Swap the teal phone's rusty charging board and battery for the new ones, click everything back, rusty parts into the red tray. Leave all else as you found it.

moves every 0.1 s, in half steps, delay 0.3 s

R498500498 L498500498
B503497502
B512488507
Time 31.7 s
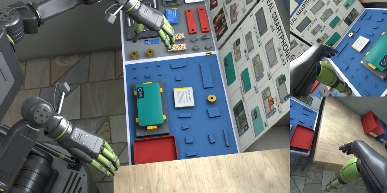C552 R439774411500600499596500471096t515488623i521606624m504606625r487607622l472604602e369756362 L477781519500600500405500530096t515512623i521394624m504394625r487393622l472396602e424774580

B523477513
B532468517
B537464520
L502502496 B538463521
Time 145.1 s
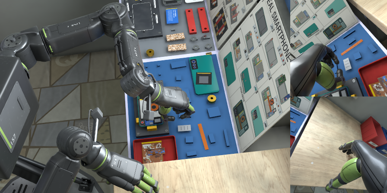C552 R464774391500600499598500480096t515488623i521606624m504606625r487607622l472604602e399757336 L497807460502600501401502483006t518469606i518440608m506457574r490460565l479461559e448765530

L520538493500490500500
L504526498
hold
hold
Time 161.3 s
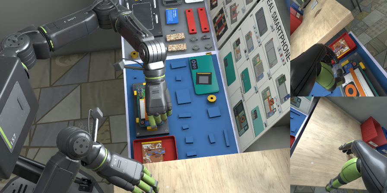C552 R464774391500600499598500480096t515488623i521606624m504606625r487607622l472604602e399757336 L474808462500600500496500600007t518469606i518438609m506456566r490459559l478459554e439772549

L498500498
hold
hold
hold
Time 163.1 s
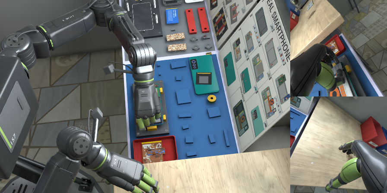C552 R464774391500600499598500480096t515488623i521606624m504606625r487607622l472604602e399757336 L467812462499600500496500600007t517469607i518438608m506456566r490459559l478459554e437773552

Lm500501505r500499503
Lm500500506r500500503
L498498498i500500499l500500502
L498496498r500500502
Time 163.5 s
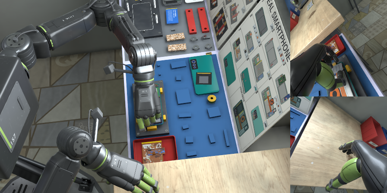C552 R464774391500600499598500480096t515488623i521606624m504606625r487607622l472604602e399757336 L468812462499600500496500600014t517473607i518433609m506456567r490459560l478459554e437773552

L498492498m500500501r500500502l500500502
L502490490498500498500
L511492471492500498500r500501501
L513496469490500500500r500501501l501501501
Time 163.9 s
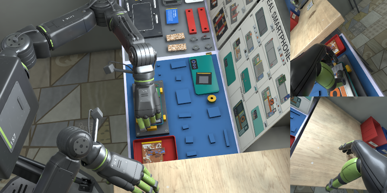C552 R464774391500600499598500480096t515488623i521606624m504606625r487607622l472604602e399757336 L468812462499600500496500600013t517472607i517433608m506456573r490458563l478459557e437773552

L505498484
Lr500501501
hold
hold
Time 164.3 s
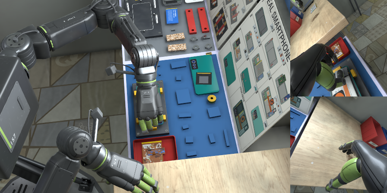C552 R464774391500600499598500480096t515488623i521606624m504606625r487607622l472604602e399757336 L470810458499600495496505600012t517472607i517433608m506456574r490459565l478460559e438774550

L498506498
L498510498
L498510498
L498510498
L496510498
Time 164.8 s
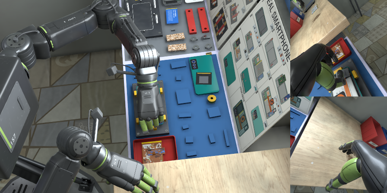C552 R464774391500600499598500480096t515488623i521606624m504606625r487607622l472604602e399757336 L470810458500600494496506600012t517472607i517433608m506456574r490460566l479460559e439774549

L496512498
L498516498t500501501
L498518498
hold
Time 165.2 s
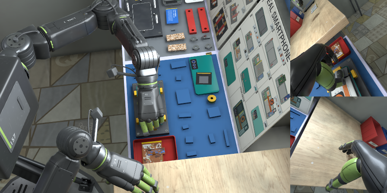C552 R464774391500600499598500480096t515488623i521606624m504606625r487607622l472604602e399757336 L470812458500600494496506600012t517472606i517433608m506456574r490460566l479460559e438775550

Lt500502503
hold
Lt500502504
Lt499510504i499494500
L496500498t497519506i498487503
L498486498t497521506
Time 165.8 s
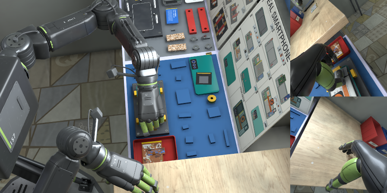C552 R464774392500600499598500480096t515488623i521606624m504606625r487607622l472604602e399757336 L470812458500600495496505600012t517471604i517433608m506456574r490460566l479460559e438775550

L498480500t498518503
L500478502498498500500t500510500i500498500
L515480517498488502500t501497499e487488521
L534486539498474504500t501493499
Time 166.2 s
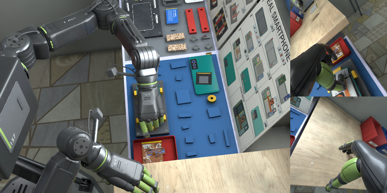C552 R464774391499600499598500480096t515488623i521606624m504606625r487607622l472604602e399757336 L470811458500600495496505600032t515486610i516422610m506456574r490460566l479460559e439774549

L551492558496458506500
L559492567494448508500t500497500
L563494571494442508500t500499500
L563494571494442508500
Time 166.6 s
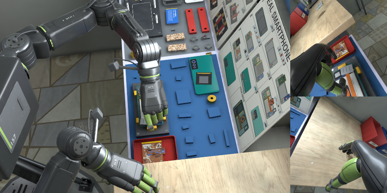C552 R464774391499600499598500480096t515488623i521606624m504606625r487607622l472604602e399757336 L474807462498600494486506599037t515490610i515420610m506456574r490460566l479460559e437772552

L561496571494442510500
L563496571494440510500
L563500571494440508500e481492519
L563504573494442508500
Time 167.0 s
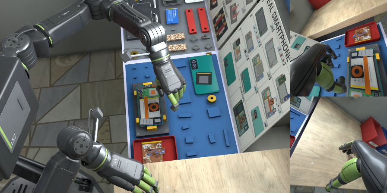C552 R464774392500600499598500480096t515488623i521606624m504606625r487607622l472604602e399757336 L486806476496599489451508587034t515487609i516420610m506456574r490460566l479460559e430771560

L561506571494442508500
L561510569496442510500
L557514565496444508500
L551522558496448508500
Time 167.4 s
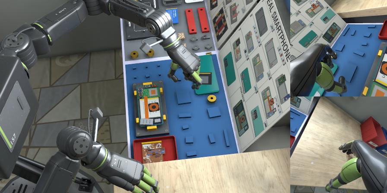C552 R464774391500600499598500480096t515488623i521606624m504606625r487607622l472604602e398756336 L503806494495598481414506551034t515487609i516420610m506456574r490460566l479460559e427770563

L532530537496460506500
L513532515498474502500
L502520502500488500500
hold
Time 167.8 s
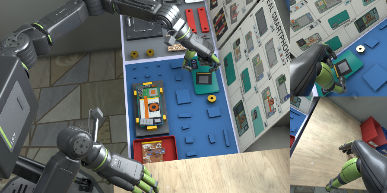C552 R464774391500600499598500480096t515488623i521606624m504606625r487607622l472604602e398757336 L516809509497597475401500511034t515487609i516420610m506456574r490460566l479460559e428770562

L496500496
hold
hold
hold
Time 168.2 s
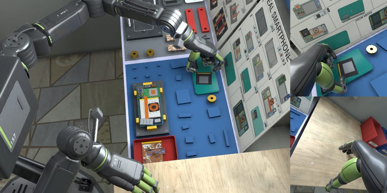C552 R464774391500600499598500480096t515488623i521606624m504606625r487607622l472604602e398757336 L519813511499596474400498499034t515487609i516420610m506456574r490460566l479460559e428771562

L496500498500510500500
L496502498500518500500
L496502498500520500500
L496502496500520500500
L496504496500512500500
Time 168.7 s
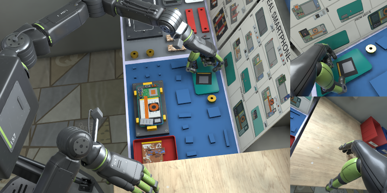C552 R464774391500600499598500480096t515488623i521606624m504606625r487607622l472604602e398757336 L518814511498596474400498502034t515487609i516420610m506456574r490460566l479460559e428772562

L496508498500504500500
L496512498
L498512500e500500500
L498510498
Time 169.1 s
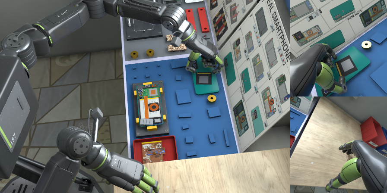C552 R464774391500600499598500480096t515488623i521606624m504606625r487607622l472604602e398757336 L518815511494596474401498515034t515487609i516420610m506456574r490460566l479460559e428773562

L496512498
L496514498
hold
hold
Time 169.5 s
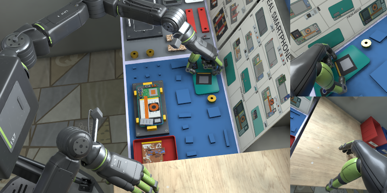C552 R464774391500600499598500480096t515488623i521606624m504606625r487607622l472604602e398757336 L518816511494596474401498515034t516487609i516420610m506456574r490460566l479460559e428772562

Lt500494498i500505498
hold
hold
Lt500498500i500501500
Lt500497499i501503499r500500499
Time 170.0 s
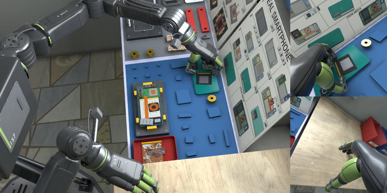C552 R464774391500600499598500480096t515488623i521606624m504606625r487607622l472604602e399757336 L518817511495596474401499515030t516485607i516422608m506456574r490460566l479460559e428772562

Lt500495499i501506499m500500497r500500497l500500497
Ll501500497
Lm500500497r500500497
Lm500500497r500500497l501499498
hold
Lm500500497r500500497l500500498
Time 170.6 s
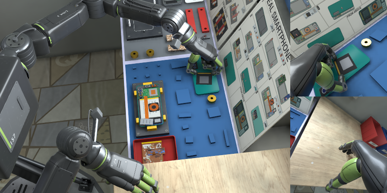C552 R464774391500600499598500480096t515488623i521606624m504606625r487607622l472604602e399757336 L518817511495596474401499515029t517483607i516422607m507456571r490460563l479460557e428773562

Lm500500497l500500498
Lm500500497r500499497l500500498
L498502498
L496494498m500500497r500499498l500499498
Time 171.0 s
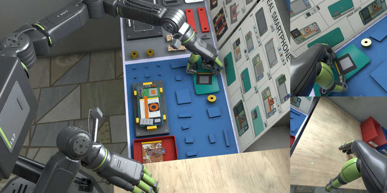C552 R464774391500600499598500480096t515488623i521606624m504606625r487607622l472604602e399757336 L518817511495596474401499515029t517483607i516422608m507456568r490460560l479460554e428773562

L496488498
L498484498
L496482496m500499499r500499499
L496480496
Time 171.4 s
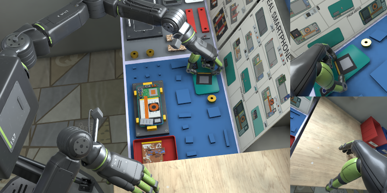C552 R464774391499600499598500480096t515488623i521606624m504606625r487607622l472604602e399757336 L518817511494596474401498515029t517483607i516422608m507456564r490459557l478459552e428772562

L496484498
L498492498r499498499
hold
hold
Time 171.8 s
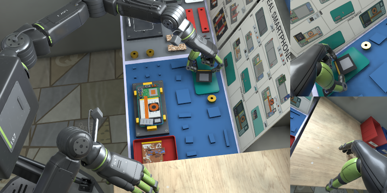C552 R464774391500600499598500480096t515488623i521606624m504606625r487607622l472604602e398757336 L518813511494596474401498515029t517483607i516422608m507455563r490458556l478459551e428771562

hold
L486482495
L472468491500496500500
L445470482500494500500
L423484475502492500500
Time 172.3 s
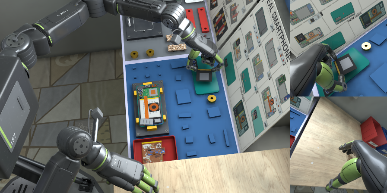C552 R464774391500600499598500480096t515488623i521606624m504606625r487607622l472604602e398757336 L518813511494596474401498515029t517483607i516422608m507455563r490457556l478459551e429771562

L413490472500490500500
L409492470500490502500
L406498468500490502500
L408506468500490502500
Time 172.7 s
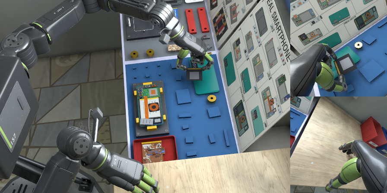C552 R464774391499600499598500480096t515488623i521606624m504606625r487607622l472604602e398757336 L507807508496597474401498511029t517483607i516422608m507455563r490457556l478459551e423769567

L413510472500492502500
L421510474500492502500
L439510479500494502500
L459510486
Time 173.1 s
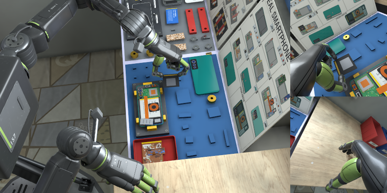C552 R464774391499600499598500480096t515488623i521606624m504606625r487607622l472604602e398757336 L487807501498597474400498503029t517483607i516422608m507455562r490457556l478459551e415769573

L480508493
L492504496500500500500
hold
hold
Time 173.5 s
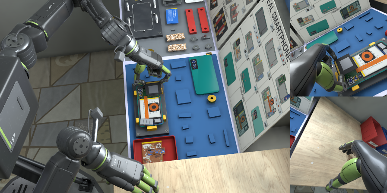C552 R464774391500600499598500480096t515488623i521606624m504606625r487607622l472604602e398757336 L474809497499596474400498498029t517483607i516422608m507455563r490457556l478459551e411770575

L498502498
L496506496
L494508496
L496508498
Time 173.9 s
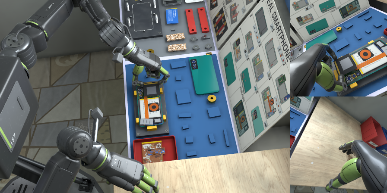C552 R464774391500600499598500480096t515488623i521606624m504606625r487607622l472604602e399757336 L473809497499596474400498498029t517483607i516422608m507455562r490457556l478459551e411770575

hold
hold
hold
Lt499498499i500503499
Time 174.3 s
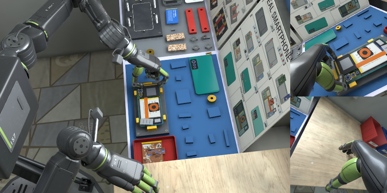C552 R464774391500600499598500480096t515488623i521606624m504606625r487607622l472604602e399757336 L473811497499596474400498498029t517483607i516422608m507455563r490457556l478459551e411770575

Lt500500499i500501500
Lt500502501i500498504
Lt500503501
Lt499504503i500499502m500500502r500501501l500501501
Lt499502502i500500499m500501506r500501502l500501504
Lm500502507r500502506l500501503
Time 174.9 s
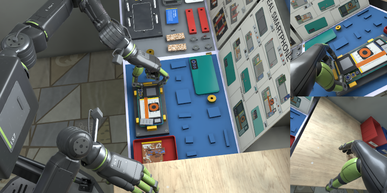C552 R464774391500600499598500480096t515488623i521606624m504606625r487607622l472604602e398757336 L473811497499596474400498498030t517484607i516422609m507455562r490457556l478459551e410770575

L498498498t499500500i499499499m500501507r500501504l501501505
L498494498m500500505r500501507l501501504
L498490498m500499504l501501504
L506490492508500498500r500501503e514492495
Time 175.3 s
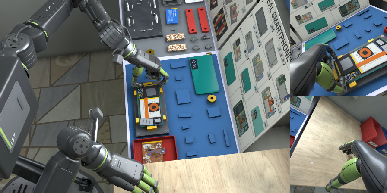C552 R464774391500600499598500480096t515488623i521606624m504606625r487607622l472604602e399757336 L473811497499596474400498498033t516487610i516421611m507457568r490458559l478460554e410770575

L519494481522500495500r500500501e545492474
L527496473532500493500e560494459
L529496473536500492500e566494449
L523494479528498493500e546494464
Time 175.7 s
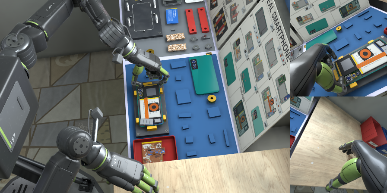C552 R464774392500600499598500480096t515488623i521606624m504606625r487607622l472604602e399757336 L474810497499597476400499498034t515487610i515420610m507456574r490460565l479461559e412769574

hold
hold
hold
L498500498
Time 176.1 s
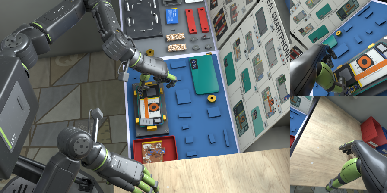C552 R464775391499600499598500480096t515488623i521606624m504606625r487607622l472604602e399757336 L480809493504600499400504498034t515487610i515420610m507456574r490460566l479461559e426767564

L498502496
L498506496
L498510498
L498510498
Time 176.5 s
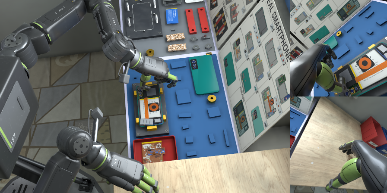C552 R464774391500600499598500480096t515488623i521606624m504606625r487607622l472604602e399757336 L481809493505600499400505498034t515487610i515420610m507456574r490460566l479461559e427767564

L498510498502500500500
L498512498
L498514500
L498518500t501500501
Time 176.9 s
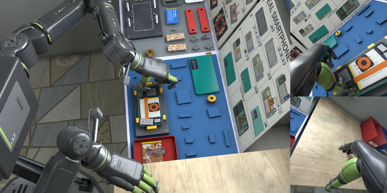C552 R464774391500600499598500480096t515488623i521606624m504606625r487607622l472604602e399757336 L481810493505600499400505498034t515487609i515420610m507456574r490460566l479461559e427768563

L500518500
L500516500500500500500
L500516500
hold
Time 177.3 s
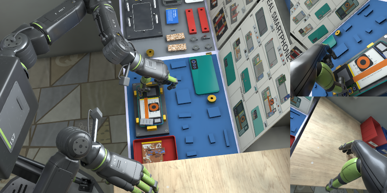C552 R464774391500600499598500480096t515488623i521606624m504606625r487607622l472604602e399757336 L480811492505600500400505498033t515486608i515420610m507456574r490460566l479461559e427768563

Lt502501503
L500508500
L500492500
L500482500t502501503
L498476498t500501501
